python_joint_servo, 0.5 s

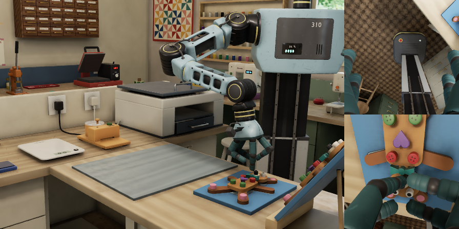R joints 49 58 -73 107 -116 66 -1, 454 -214 70, 15 17 -97, -64 -73 -22, 0, tips 1 0 133, 19 13 106, -19 13 106, -19 -12 106. L joints 110 39 -83 110 -68 103 -16, 395 113 400, 0 0 -100, 0 -100 0, 112, tips 19 66 131, 19 -66 131, -19 -66 131, -19 66 131. Torso joints 853. Base. Camera 1587 -414 455, -98 -3 -21, -3 100 2
right.servo_j([0.850, 1.013, -1.266, 1.866, -2.016, 1.149, -0.013])
right.gripper.move(0.000)
right.move_thumb(0.001, 0.000, 0.133)
right.move_index(0.019, 0.013, 0.106)
right.move_middle(-0.019, 0.013, 0.106)
right.move_ring(-0.019, -0.012, 0.106)
left.servo_j([1.916, 0.686, -1.442, 1.913, -1.195, 1.798, -0.281])
left.gripper.move(0.112)
left.move_thumb(0.019, 0.066, 0.131)
left.move_index(0.019, -0.066, 0.131)
left.move_middle(-0.019, -0.066, 0.131)
left.move_ring(-0.019, 0.066, 0.131)
torso.move(0.853)
base.move(0.000, 0.000, 0.000)

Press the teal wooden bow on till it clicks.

right.servo_j([0.816, 0.971, -1.285, 1.779, -2.040, 1.091, -0.046])
right.move_thumb(0.001, 0.000, 0.132)
left.servo_j([1.912, 0.676, -1.447, 1.896, -1.201, 1.798, -0.290])
